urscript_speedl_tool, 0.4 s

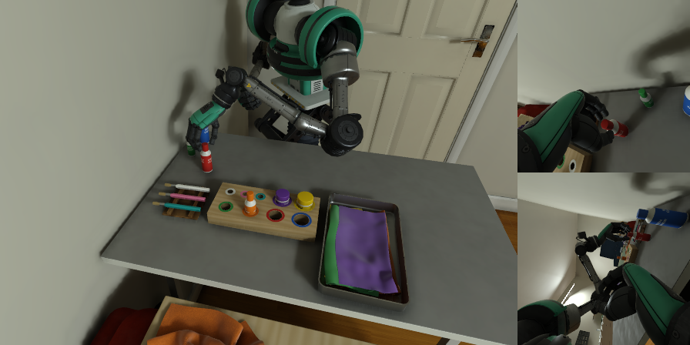R 6 464 1071, 69 -48 -53, -54 14 -83, 18, tips 15 30 125, 21 63 125, 4 63 125, -13 63 121, -28 66 110. L -159 526 822, 0 100 -1, 92 0 38, 28, tips 15 -25 124, 21 -68 125, 4 -68 125, -13 -69 122, -28 -71 109. Base. Camera 630, 1 61 79, 100 -1 0

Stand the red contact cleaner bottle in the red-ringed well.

speedl(in_tool([0.000, 0.000, 0.000, 0.00, 0.00, 0.00]), a=5) # right
rq_move(207) # right
set_thumb([0.000, 0.000, 0.000]) # right
set_index([0.000, 0.000, 0.000]) # right
set_middle([0.000, 0.000, 0.000]) # right
set_ring([0.000, 0.000, 0.000]) # right
set_little([0.000, 0.000, 0.000]) # right
speedl(in_tool([0.000, 0.000, 0.018, 0.00, 0.00, 0.00]), a=5) # left
rq_move(181) # left
set_thumb([0.000, 0.000, 0.000]) # left
set_index([0.000, 0.000, 0.000]) # left
set_middle([0.000, 0.000, 0.000]) # left
set_ring([0.000, 0.000, 0.000]) # left
set_little([0.000, 0.000, 0.000]) # left
set_base([0.000, 0.000, 0.000])
